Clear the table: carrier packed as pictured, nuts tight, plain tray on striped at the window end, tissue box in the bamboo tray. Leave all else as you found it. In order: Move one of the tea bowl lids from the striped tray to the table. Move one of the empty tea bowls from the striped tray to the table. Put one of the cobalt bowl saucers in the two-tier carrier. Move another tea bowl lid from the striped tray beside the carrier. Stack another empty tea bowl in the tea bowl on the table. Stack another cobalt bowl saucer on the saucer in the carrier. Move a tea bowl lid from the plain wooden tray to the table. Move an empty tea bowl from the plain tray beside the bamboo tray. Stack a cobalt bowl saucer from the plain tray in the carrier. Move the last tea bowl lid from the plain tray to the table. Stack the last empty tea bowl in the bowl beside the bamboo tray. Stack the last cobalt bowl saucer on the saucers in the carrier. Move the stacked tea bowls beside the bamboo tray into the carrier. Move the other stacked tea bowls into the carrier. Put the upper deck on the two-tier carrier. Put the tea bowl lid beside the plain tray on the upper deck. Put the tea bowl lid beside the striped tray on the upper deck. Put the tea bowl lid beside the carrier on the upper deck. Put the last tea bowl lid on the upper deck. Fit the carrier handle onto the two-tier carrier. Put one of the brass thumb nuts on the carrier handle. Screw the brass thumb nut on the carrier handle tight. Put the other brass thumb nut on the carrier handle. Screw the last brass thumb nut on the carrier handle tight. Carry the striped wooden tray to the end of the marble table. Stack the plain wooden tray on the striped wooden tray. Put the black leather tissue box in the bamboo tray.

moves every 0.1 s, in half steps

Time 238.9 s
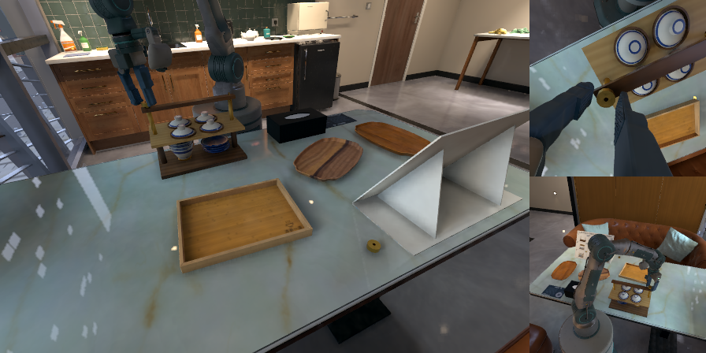C534 R412553433509600498598490480037e443450514

R500498521500388500500
R495498521502388499500
R495498519502388499500
R491498516502388499500
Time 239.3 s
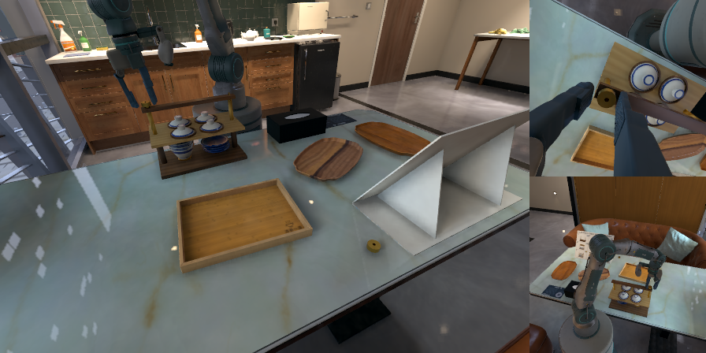C534 R411553437508599506580490559037e442451512

R488496516500388500500
R486498512500388500500
R484498509500390500500
R484498504500390500500
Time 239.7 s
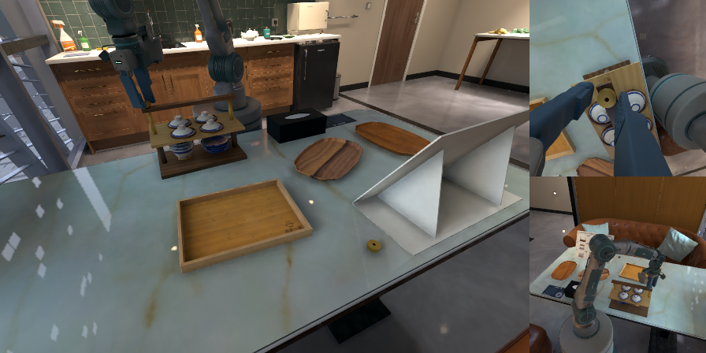C534 R408553439501599510510490599037e442451512

R482498501500388500500
R483498498500388500500
R487498493500388500500
R492500490501388502500
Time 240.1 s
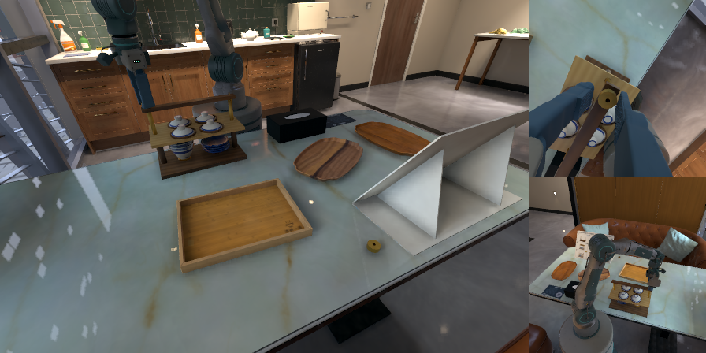C534 R404553437493599508432489573037e443451512

R495502491501414502463
R497502495498458501500
hold
hold
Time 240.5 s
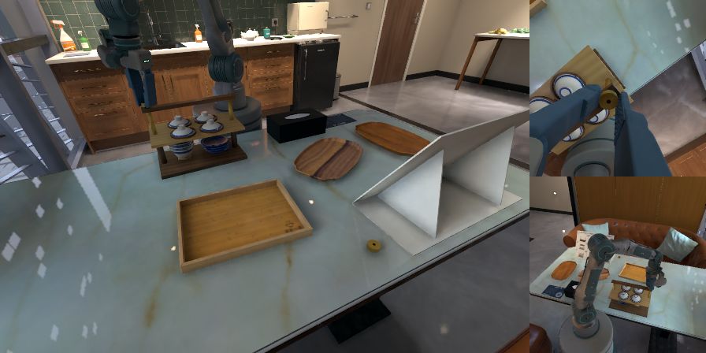C534 R404553436490599506414489550027e444451513

hold
hold
R503498505500526500500
R508498510500570500500
R510498510500602500500
